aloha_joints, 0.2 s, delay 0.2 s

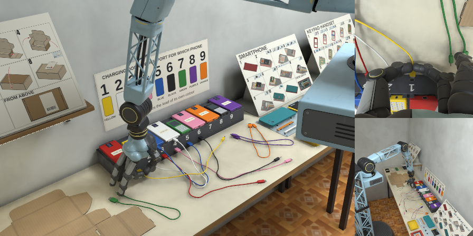R joints -6 73 -1 90 -5 13 -60, 746 51 29, 8 -3 -100, 34 94 0, 0, tips 0 -13 159, 30 105 171, 0 6 161, -30 106 171. Torso joints 793. Base. Camera 17 808 822, 52 -71 -48, -83 -55 -8
[-0.099, 1.282, -0.015, 1.564, -0.084, 0.222, -1.045, 0.00, 0.000, -0.013, 0.159, 0.030, 0.105, 0.171, 0.000, 0.006, 0.161, -0.030, 0.106, 0.171, 0.793, 0.000, 0.000, 0.000]

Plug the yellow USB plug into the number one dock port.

[-0.094, 1.287, -0.016, 1.553, -0.087, 0.214, -1.047, 0.00, 0.000, -0.008, 0.155, 0.030, 0.102, 0.173, 0.000, -0.003, 0.156, -0.030, 0.102, 0.173, 0.793, 0.000, 0.000, 0.000]
